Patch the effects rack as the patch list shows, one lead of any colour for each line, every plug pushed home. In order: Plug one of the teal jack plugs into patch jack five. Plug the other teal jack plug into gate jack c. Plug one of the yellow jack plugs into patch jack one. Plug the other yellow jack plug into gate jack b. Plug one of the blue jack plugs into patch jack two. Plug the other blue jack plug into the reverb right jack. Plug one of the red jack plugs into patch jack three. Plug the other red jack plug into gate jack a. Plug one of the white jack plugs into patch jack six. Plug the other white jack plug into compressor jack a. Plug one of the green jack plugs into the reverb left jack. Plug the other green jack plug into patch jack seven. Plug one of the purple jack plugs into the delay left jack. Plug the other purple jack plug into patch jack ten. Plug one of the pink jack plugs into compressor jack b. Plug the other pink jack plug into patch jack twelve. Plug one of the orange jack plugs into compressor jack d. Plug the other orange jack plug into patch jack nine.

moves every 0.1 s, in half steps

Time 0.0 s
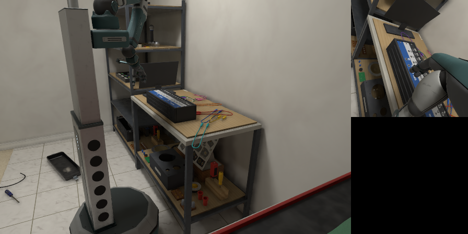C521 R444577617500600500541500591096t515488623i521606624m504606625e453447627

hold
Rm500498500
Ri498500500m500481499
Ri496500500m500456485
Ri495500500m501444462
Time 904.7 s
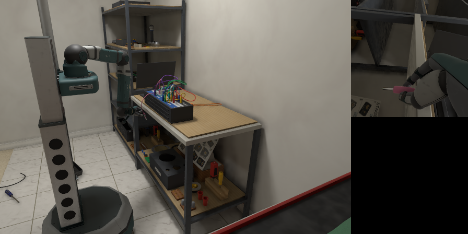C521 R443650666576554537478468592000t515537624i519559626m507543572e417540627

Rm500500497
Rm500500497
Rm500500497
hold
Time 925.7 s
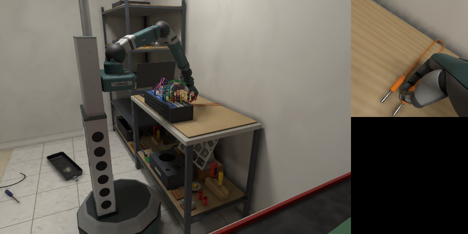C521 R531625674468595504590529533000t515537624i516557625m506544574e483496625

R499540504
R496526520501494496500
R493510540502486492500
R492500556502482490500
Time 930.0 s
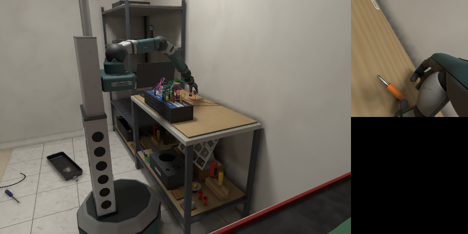C521 R542625714506600499562497579024t516518607i517571608m506544574e478518638

R500500500t501508500i500497500
Rt500502499i501494498m500500499
Rt500498500i500497500m499500500
Rt500501499
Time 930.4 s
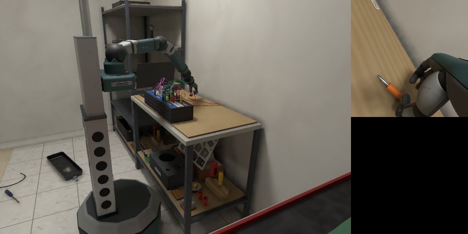C521 R542625714506600499562497578015t517525606i518566607m506544574e478518638

Rt501503500m500500501
Rt500503499i500498499
R498506502t500499500i500499500m500500499
R492522507500498498500t500501500i500498500m500500499
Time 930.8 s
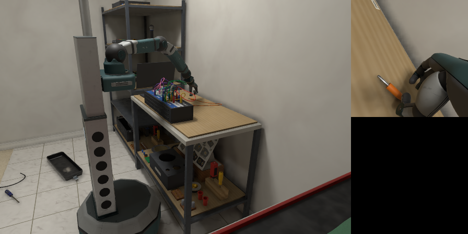C521 R542625714506600500562497578013t517527606i517565607m506543574e478518638

R488540510t500500501i500500501m500500501
R490546508500498500500t500501500i500499500m500500501
R495542503t500501500i500501500
R500528502
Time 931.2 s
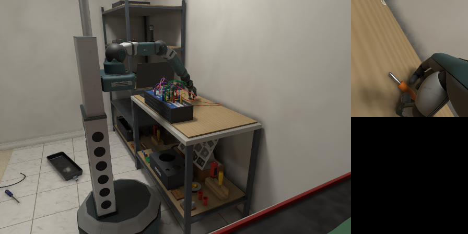C521 R540634715506600500561497579012t517527606i518565608m506543574e478526640

R500514502
R498506500
Rt501502500i500498500
R500502500t501505500i501495500
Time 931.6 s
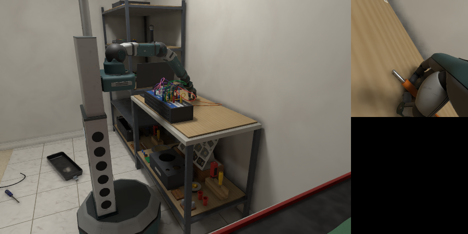C521 R540636716506600500561496579011t517528606i518566608m506543574e478527640

hold
Ri500495500
Ri500495500
Ri500495500
Rt500497500i501495500
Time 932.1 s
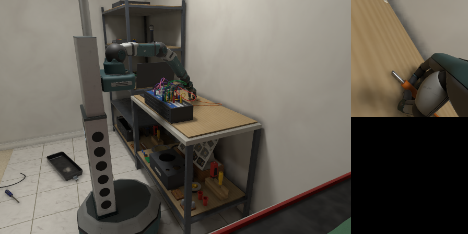C521 R540636716506600500561496579004t518533606i518559608m506543574e478527640

Rt500499499i500499499
Rt500502498i500498498m500500497
Rt500505498i500498498
Rm500500497
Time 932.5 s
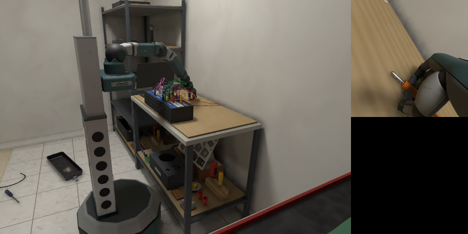C521 R540636716506600500561496579003t518533605i518558607m506543572e478528640

Rt501504499i501496499m500500497
Rm500500497
Rm500500497
Ri500495498m500500497
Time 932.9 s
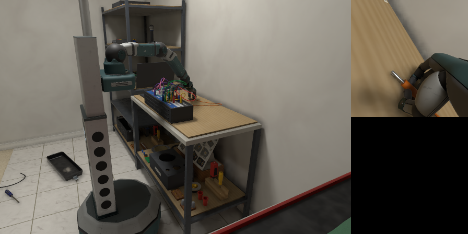C521 R540636716506600500561496579002t518534605i519558607m506544569e478528640

Rt500504499m500500497
R500494500t500505498i501494497m500500497
R500486498t500506497i501493497m500500497
R500478500
